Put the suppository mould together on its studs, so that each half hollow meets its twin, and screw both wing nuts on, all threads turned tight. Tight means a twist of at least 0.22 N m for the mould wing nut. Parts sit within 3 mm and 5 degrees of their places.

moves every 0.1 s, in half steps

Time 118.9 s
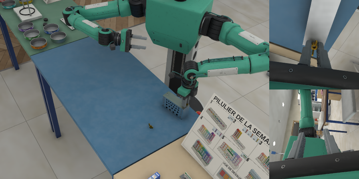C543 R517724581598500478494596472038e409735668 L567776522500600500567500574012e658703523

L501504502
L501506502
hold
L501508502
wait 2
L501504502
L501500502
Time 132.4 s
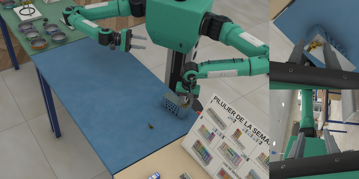C543 R517724581598500478494596472038e409735668 L567777522500600500401500513041e658707523

L501500502500392500500
L501498502500392500500e498496499
L502498501500390500500
L501498502500392500500
L501498502500392500500e496496499
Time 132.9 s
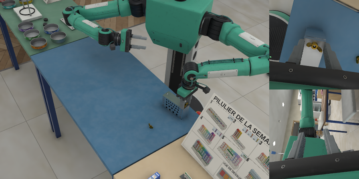C543 R517724581598500478494596472038e409735668 L567777523500600500437500422041e658706523

L500498500500392500500
L501498502498392501500
L501498502500392500500e498494499
L502498501500392500500
L501498502500394500500
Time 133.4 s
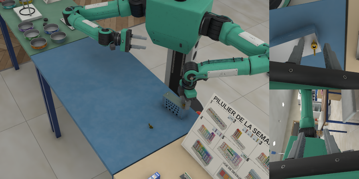C543 R517724581598500478494596472038e409735668 L567777522500600500534500406041e658705523

L501500502500408500500e498496499
L501500502500426500460
L501498502500458500500
L501498502500486500500
hold
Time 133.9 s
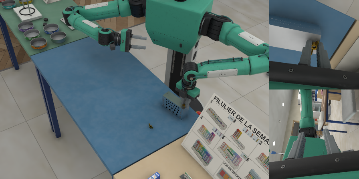C543 R517724581598500478494596472038e409735668 L567778522500600500572500430012e658705523

L501498502500506500500
L501498502500532500500
L501498502500560500500
L501498502500584500500e498500499
L501498502500600500500
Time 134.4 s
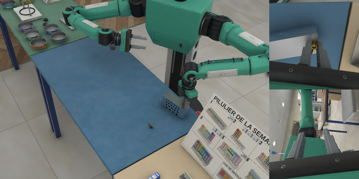C543 R517724581598500478494596472038e409735668 L567778522500600500529500404012e658705523

L501498502500608500500
L501498502500608500500e496500499
L501498502500608500500
L501498502500608500500
L501498502500608500500e498502499
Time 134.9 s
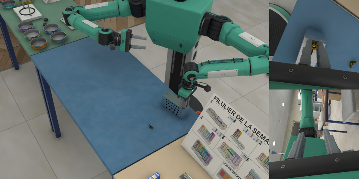C543 R517724581598500478494596472038e409735668 L567778522500600500433500426012e658706523

L501498502500608500500
L501498504500608500500
L501498504500608500500e496498499
L501498504500608500500
L501498504500608500500
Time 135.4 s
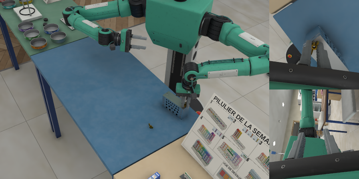C543 R517724581598500478494596472038e409735668 L567778522499600500402499518012e658706523

L501498504499608498500
L501498504499608498500e495498497
L501498504500608500500
L501498502500606500500
L501498502502592499500e495500497
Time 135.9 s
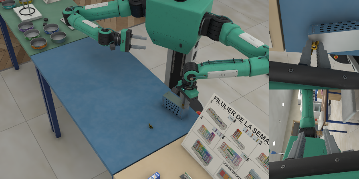C543 R517724581598500478494596472038e409735668 L567778522500600500462500593012e658707523

L501498502500574500500
L501498502500542500500
L501498502500514500500
hold
hold
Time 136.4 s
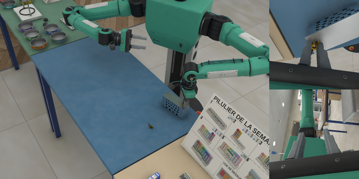C543 R517724581598500478494596472038e409735668 L567778522500600500488500599012e658707523

L501498502500500500529
hold
hold
hold
L501498502500494500500
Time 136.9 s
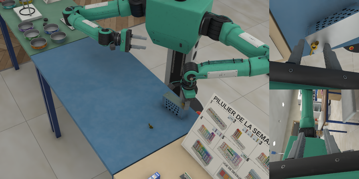C543 R517724581598500478494596472038e409735668 L567778522500600500487500599041e658707523

L501498502500468500500
L501498502500436500500
L502498501500408500500e500496500
L502498501500392500500
L501498502498384501500e496496499
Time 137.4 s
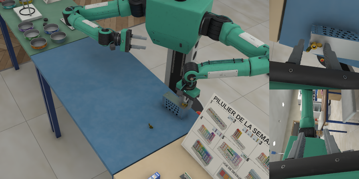C543 R517724581598500478494596472038e409735668 L567777522500600501422499563041e658707523

L501500502498382501500
L501498502500384500500e496494499
L501498502500382500500
L501498502500382500500
L501498502500382500500e498496499
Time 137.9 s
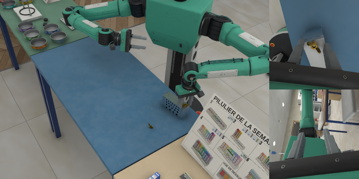C543 R517724581598500478494596472038e409735668 L567778523500600500409500458041e658706523

L502498501500382500500
L501498502500382500500
L501500502500384500500e493496498
L500498500500384500500
L501498502500382500500
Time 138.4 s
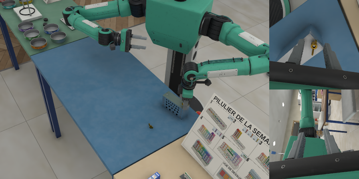C543 R517724581598500478494596472038e409735668 L567777522500600500497500400041e658705523

L501498502500382500500e498498499
L501498502498382501500
L501498502500382500500e498496499
L501498502500384500500
L501498502500384500500e498496499
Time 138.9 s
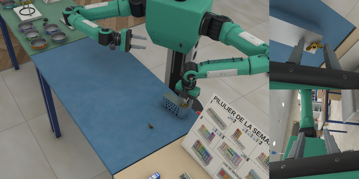C543 R517724581598500478494596472038e409735668 L567777522501600500588500453041e657705523

L501500502500382500500
L501498502498382501500e498498499
L501498502498382501500
L501498502501384502500e498494501
L501498502501382502500
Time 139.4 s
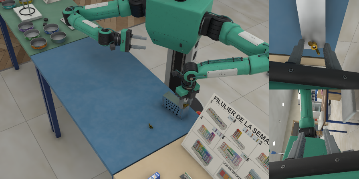C543 R517724581598500478494596472038e409735668 L567778522500600500581500558041e657704523

L501498502498386501500
L502500501500398500500e496498499
L501498502500418500460
L501498502500454500500
hold
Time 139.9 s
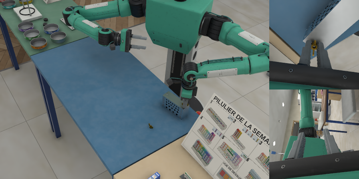C543 R517724581598500478494596472038e409735668 L567778522500600500523500597012e657703523

L501498502500498500500
L501498502500506500500
L501498502500534500500
L502498501500564500500
L502498501500592500500e496500499
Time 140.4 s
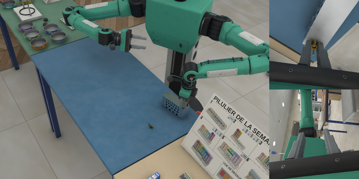C543 R517724581598500478494596472038e409735668 L567778522500600500554500584012e657704523

L502498501500608500500
L501498502500616500500
L501498502500618500500e498500499
L501498502500618500500
L500498500500618500500
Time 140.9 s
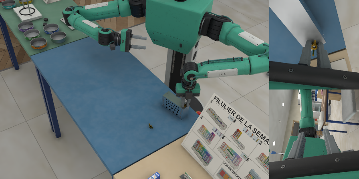C543 R517724581598500479494596472038e409735668 L567778523500600500600500491012e658704523

L500498500500618500500e498502499
L500498500500618500500
L500498500500618500500
L501498502500618500500e498500499
L501498502500618500500
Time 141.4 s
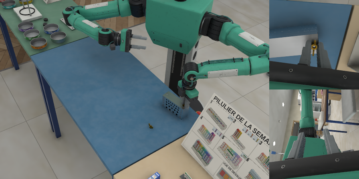C543 R517724581598500478494596472038e409735668 L567778522500600500535500406012e658705523

L501498502500618500500
L501498502500618500500e498504499
L499498502500618500500
L499498502500618500500e493500498
L499498502500618500500
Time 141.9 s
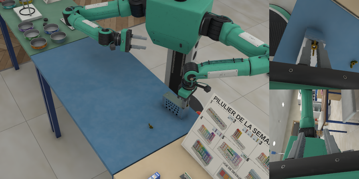C543 R517724581598500478494596472038e409735668 L567778522500600500432500427012e658706523

L499498504500618500500e499504498
L501498504500618500500
L501498504500618500500e496498499
L501498504500618500500
L501498504500618500500
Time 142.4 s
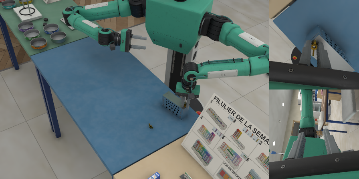C543 R517724581598500478494596472038e409735668 L567778522500600500404500529012e658706523

L501498504500618500500e498502499
L501498504500618500500
L501498504500616500500
L501498504500600500500e498500499
L501498504500580500500
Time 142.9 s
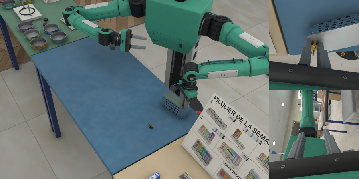C543 R517724581598500478494596472038e409735668 L567778522500600500475500597012e658707523

L501498504500546500500
L503498503499516498500
hold
hold
L501498502500500500529
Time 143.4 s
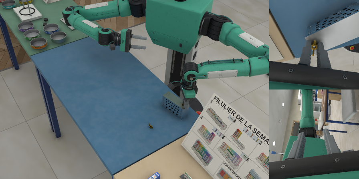C543 R517724581598500478494596472038e409735668 L567778522500600500488500599013e658707523

hold
hold
hold
L501498502500494500500
L501498502500466500500
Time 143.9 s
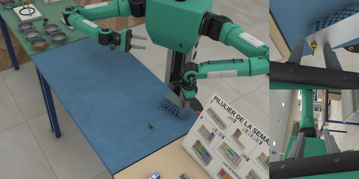C543 R517724581598500478494596472038e409735668 L567778523500600500484500599041e658707522

L501500502500434500500
L502500501500408500500e496498499
L502498501500392500500
L501496502498384501500e496496499
L501498502498382501500
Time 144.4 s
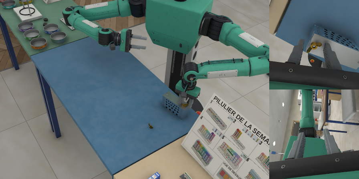C543 R517724581598500478494596472038e409735668 L567778523500600500410500544041e658707523

L501498502500384500500e498496499
L501500502500384500500
L500498500500382500500e498498499
L501498502500382500500
L501498502498382501500e496494499
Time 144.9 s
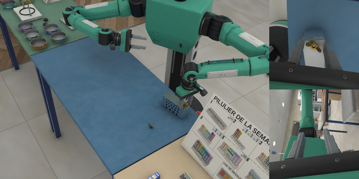C543 R517724581598500478494596472038e409735668 L567778522500600500421500439041e658706523

L501498502498382501500
L501498502500384500500
L502500501500384500500e498496499
L502498499500382500500
L501496502500382500500e498496499
